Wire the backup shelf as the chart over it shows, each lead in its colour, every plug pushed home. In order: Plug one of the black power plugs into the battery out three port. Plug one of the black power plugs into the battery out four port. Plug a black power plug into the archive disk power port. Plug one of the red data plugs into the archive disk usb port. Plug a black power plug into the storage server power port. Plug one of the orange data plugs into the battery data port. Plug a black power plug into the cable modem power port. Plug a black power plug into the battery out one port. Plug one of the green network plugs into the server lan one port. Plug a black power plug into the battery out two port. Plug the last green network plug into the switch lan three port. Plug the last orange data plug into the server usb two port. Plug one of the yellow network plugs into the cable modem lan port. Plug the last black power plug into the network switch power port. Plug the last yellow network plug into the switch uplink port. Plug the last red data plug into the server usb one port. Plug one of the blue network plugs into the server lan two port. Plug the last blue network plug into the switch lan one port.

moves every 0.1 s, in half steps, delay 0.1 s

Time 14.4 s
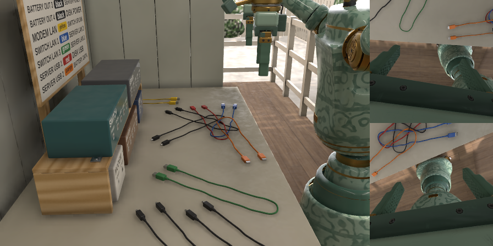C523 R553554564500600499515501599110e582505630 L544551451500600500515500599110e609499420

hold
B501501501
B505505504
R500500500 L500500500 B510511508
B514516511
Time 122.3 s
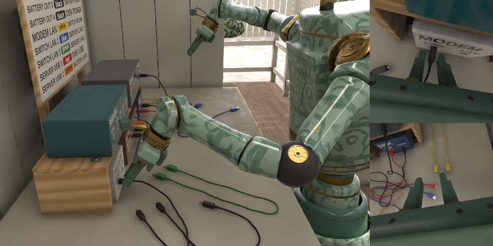C523 R500573606441581499498501600031e591544646 L462613437443582500499500600023e553586400

L562464497498502502500
L584470493500510504500
L594480482500528502500
L593488469500546500503
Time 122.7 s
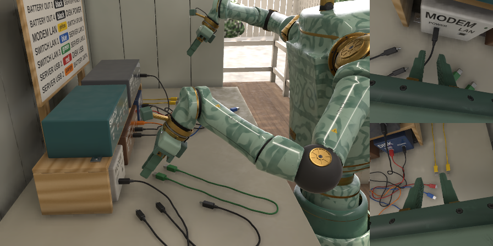C523 R500573606441581498498501600031e591544646 L476609435441581504508501600023e564583389

L589494463500558500500
L587496463502562500500
L589494463502564500500
L589494461500564500500
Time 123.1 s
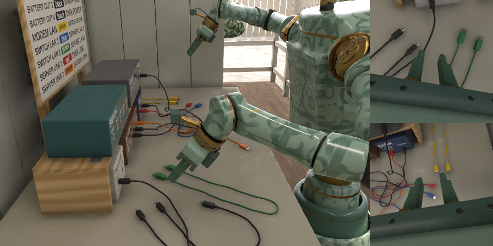C523 R500573606441581498498501600031e591544646 L495608427448581529549500587026e585568374

L585498463500560500500
L577504465500554500500
L550518477500538500500
L524530488500518500500
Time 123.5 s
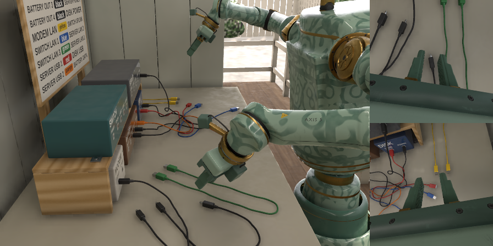C523 R500573606441581499498501600031e591544646 L510611421462581545578501563026e596548369

L508524496
hold
hold
hold
L500504500500492498500
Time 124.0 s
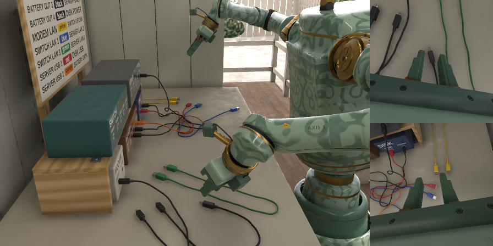C523 R500573606441581499498501600031e591544646 L511613420463581546578501562026e596549369

L502510502500480498500
L504516504498466498500
L504518504498456498500
L504520506500454498500
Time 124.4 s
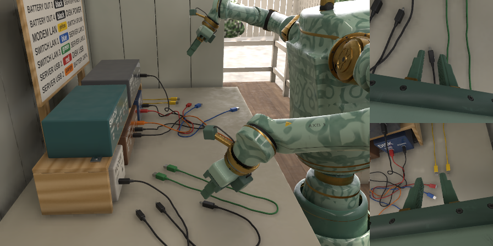C523 R500573606441581499498501600031e591544646 L511616421455582536563500578026e597547369

L504522504500460500500
L502528502500474500500
L502532502
L502526500
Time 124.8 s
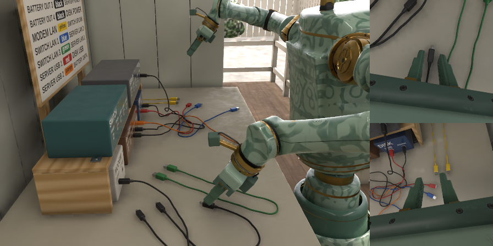C523 R500573606441581499498501600031e591544646 L512621422450582527546499589026e596552369

L502516498
L500510500
L500508500500498500474
L500506500
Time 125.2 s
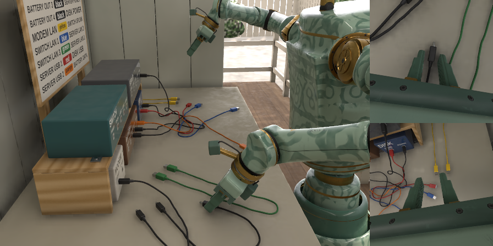C523 R500573606441581499498501600031e591544646 L512624422449582527546499589023e596554369

hold
hold
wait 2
L500476498
L498446502
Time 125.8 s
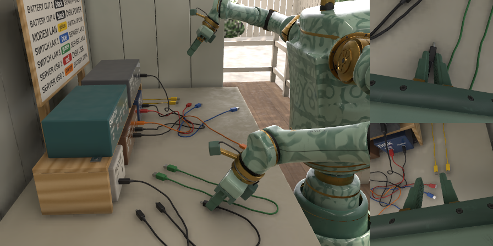C523 R500573606441581499498501600031e591544646 L512624422449582527545499589011e596552369

L494414514500498500500
L488400524500496500500
L481398534500492500500
L475404544502490500500
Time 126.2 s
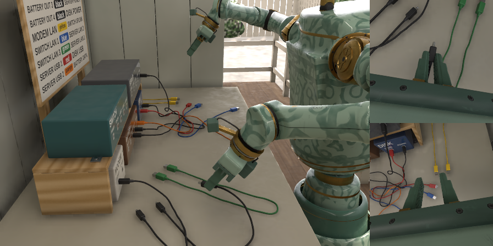C523 R500573606441581499498501600031e591544646 L510606425449582525543500590011e595550369

L473406550502490500500
L471408552500488500500
L465418561500486500500
L459436575500484500500
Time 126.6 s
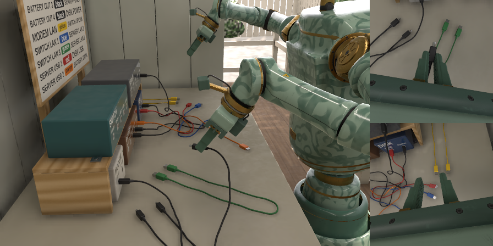C523 R500573606441581499498500600031e591544646 L505587435447582521536500593011e578566375

L455466587500482500500
L453496591500480500500
L455526589500480500500
L459548585500482502500
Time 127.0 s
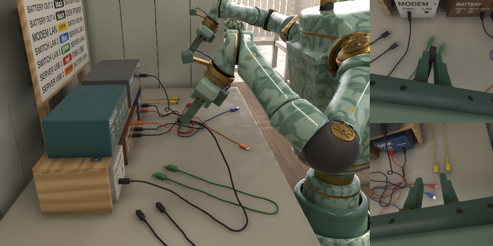C523 R500573606441581499498500600031e591544646 L494583455445583512521500598011e553570390

L463564579500482502500
L465570575500484500500e457552579
L465572573500484500500
L465574571500484500500
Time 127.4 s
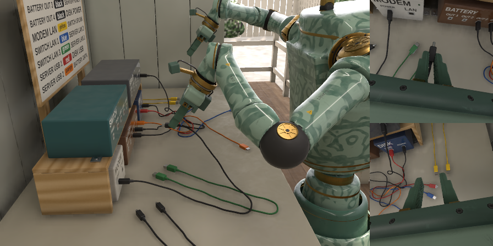C523 R500573606441581499498500600031e591544646 L486594469444582506510500599011e543579407

L463572565500486502500
L459568555500488502500
L453558537500492502500
L450550519502496500500
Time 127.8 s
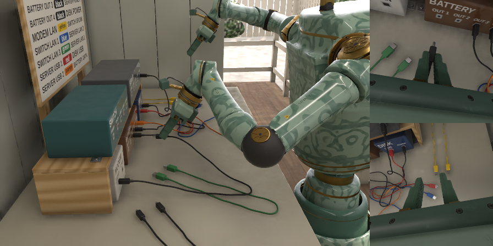C523 R500573606441581499498500600031e591544646 L477608483443582499500501600011e539586421

L452540505502498500500
L460532497
L476518496
hold
